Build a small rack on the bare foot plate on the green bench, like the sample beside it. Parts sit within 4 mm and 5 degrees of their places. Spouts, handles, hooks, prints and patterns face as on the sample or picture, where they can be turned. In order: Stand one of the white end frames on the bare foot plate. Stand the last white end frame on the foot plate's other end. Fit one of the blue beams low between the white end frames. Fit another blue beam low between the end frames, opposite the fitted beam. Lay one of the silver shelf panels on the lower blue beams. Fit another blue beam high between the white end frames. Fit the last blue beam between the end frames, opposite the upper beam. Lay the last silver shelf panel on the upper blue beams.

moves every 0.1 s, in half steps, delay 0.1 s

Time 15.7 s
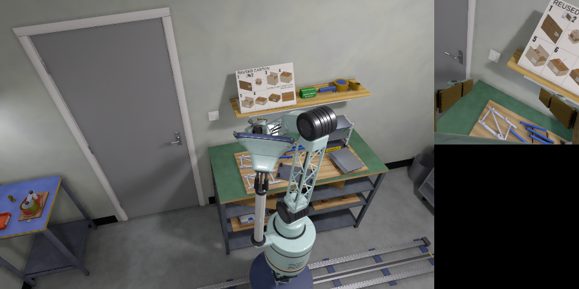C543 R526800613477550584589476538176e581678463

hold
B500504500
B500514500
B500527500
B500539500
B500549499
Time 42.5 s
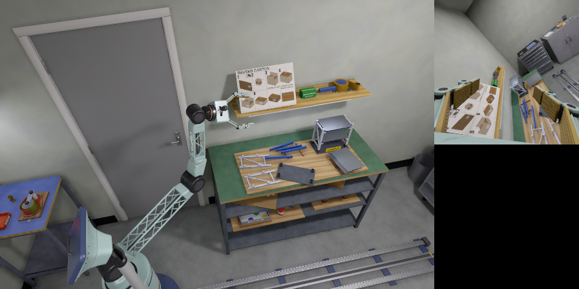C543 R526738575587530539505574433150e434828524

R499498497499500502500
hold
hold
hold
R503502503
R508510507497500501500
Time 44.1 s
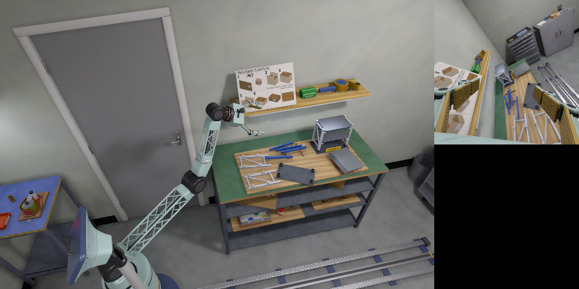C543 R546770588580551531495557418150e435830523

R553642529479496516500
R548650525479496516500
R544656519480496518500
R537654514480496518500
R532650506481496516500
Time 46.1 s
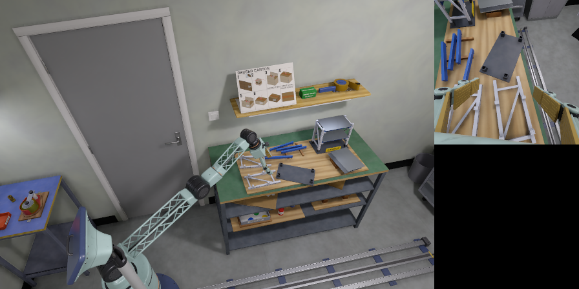C543 R567879593547588500489506401150e440841521

hold
hold
hold
R500498500
hold
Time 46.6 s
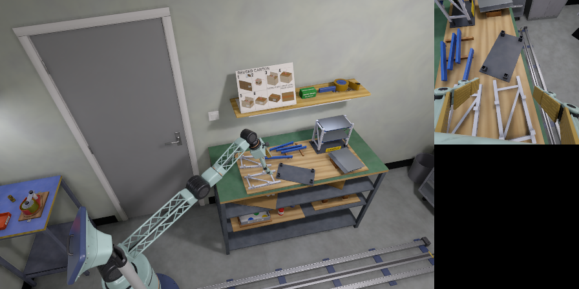C543 R567878593547588500489506401150e440841521

hold
hold
R488508515499498502500
R475516533
R460522551498496499500
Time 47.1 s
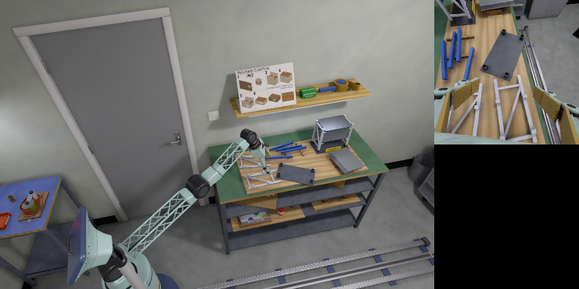C543 R565879595546589501489506401150e440839521

R451528563496494499500
R444536569496496500500
R440530569496496500500
R439532571496494500500
R442538570496494500500e460494534
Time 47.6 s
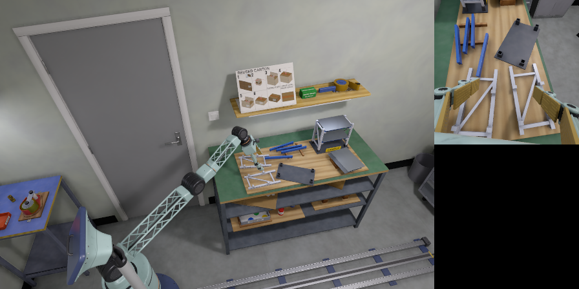C543 R551887612546589500494503400150e432844531

R440530569498494499500e463498535
R441530567498494499500e464502533
R451530556e466492523
R460520545500496500500e470458512
R464516538502494501500e476458512
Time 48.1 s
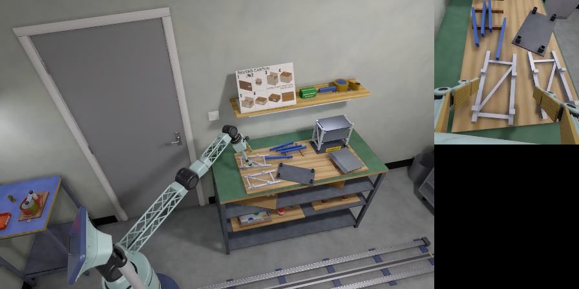C543 R536896629547588499498500400150e421842541

R470514534e481482510
R480514525502496501500e489498511
R489504513e495498507
Re499494502
Re503494499
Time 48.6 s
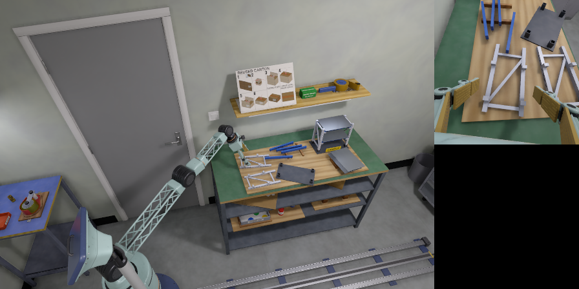C543 R530899636547588500501500400150e416838544

Re503496499
Re502500501
Re502498501
R500506500
R500524500499500502500
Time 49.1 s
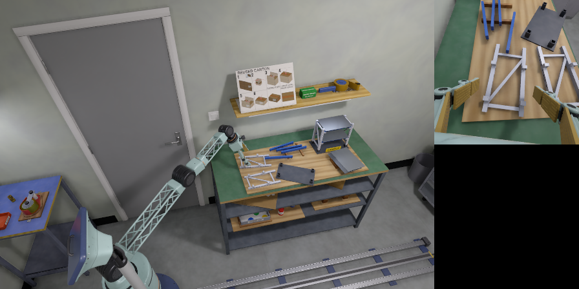C543 R530899636547588501501500400150e416837543

R502542501499500504500
R504554501500500504500
R501542498
R498516499499500502500
hold
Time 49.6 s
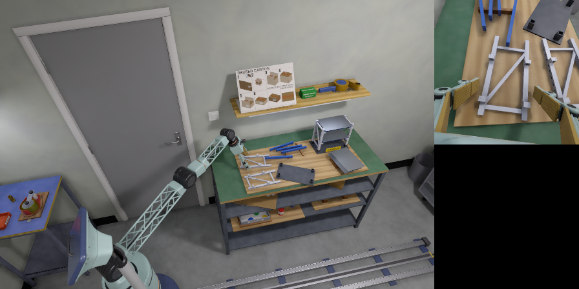C543 R530909635545589501501500400150e418842544

R500506500500500500460
R499494497500500500460
R499498502500500500460
hold
R498496499500500500460
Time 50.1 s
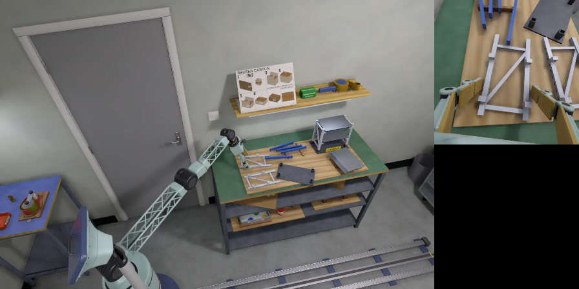C543 R530909636544590500501500400125e418847544

R500502500500500500460
R500502500500500500490
R500502500500500500490
R502502501500500500490
hold
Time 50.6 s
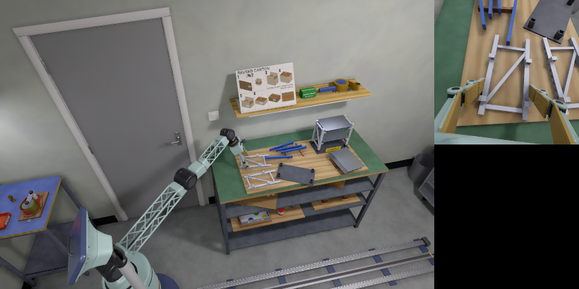C543 R530909636544590500501500400124e418846544

hold
R500502500
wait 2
R494482511503498499500
R489460519503496497500
R494434511500492496500
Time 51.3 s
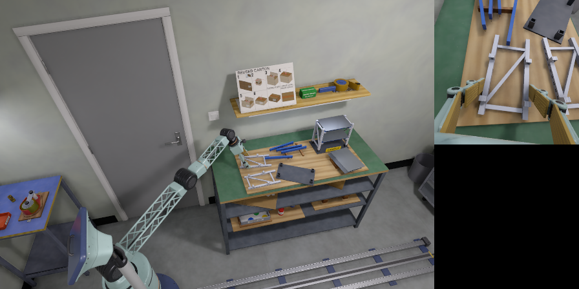C543 R530909636544590501501500400124e418844544

R508424495494486493500
R519442477486480493500e506502500
R522456470481476493500e511534504
R525478469477474493500e510528502
R522474465476474491500e506510502
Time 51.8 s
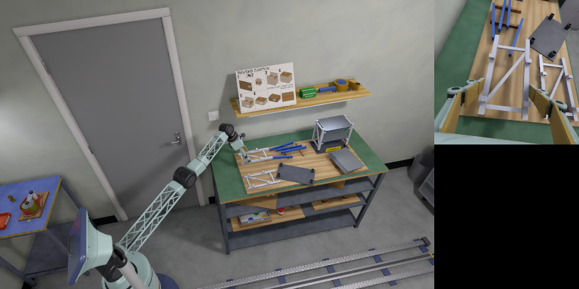C543 R531894634547588501518492402124e418842543

R522470470476474491500e504500501
R523472468475474493500e504500501
R525470469475474493500e504494500
R526472471475474493500e504496495
R526474471475474493500e505496498
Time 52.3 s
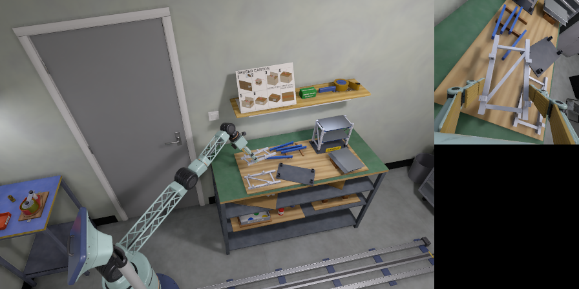C543 R538888625552585493542468415124e420842542

R528472472475474493500e507500498
R527470474476474495500e504498495
R526470476476474495500e508500496
R527470474475474493500e506502500
R530472477475476493500e505504498
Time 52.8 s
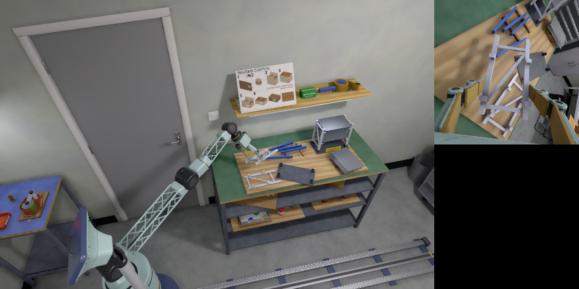C543 R544881616557582488561449439124e421840540

R530470477475476493500e507502498
R529468479476476495500e507498494
R527470480476476495500e506506496
R526476482478478496500e509518499
R522476487482484496500
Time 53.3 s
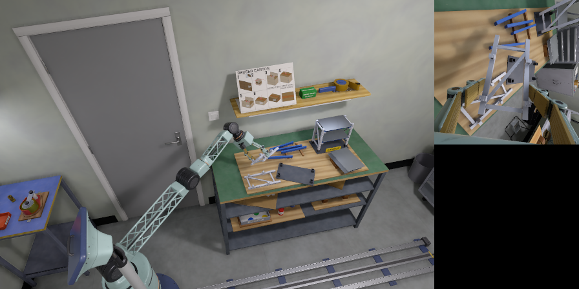C543 R552874609562577483571436470124e423838538

R516486491489490496500e504510500
R507488498
hold
hold
hold
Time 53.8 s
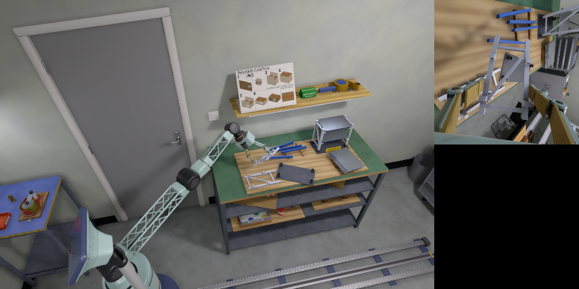C543 R556871606565574481572432484124e424839538

R502496501501500498500
R501486503e502500501
R502470501e498468499
R499452502e497446497
R499450504e499446497
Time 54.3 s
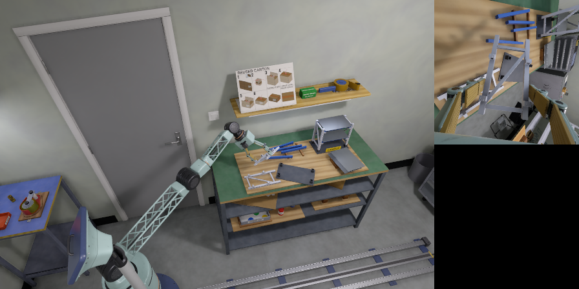C543 R555867607566573481571432484124e423833537

R501458503e501460498
R503466503e502474501
R503478503e504502506
Re506516507
hold
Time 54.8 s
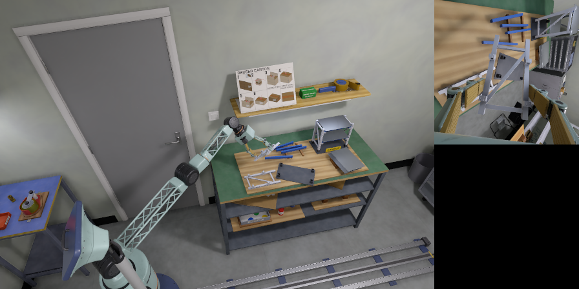C543 R555859607565574482572433484124e424826537

hold
hold
R499494502
B497503500
B488508500
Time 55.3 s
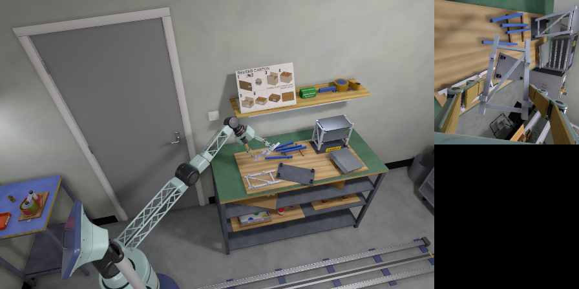C543 R555859607565574482572432484124e424829538

B475515500
B464523500
B456529500
B452532500
B450532500
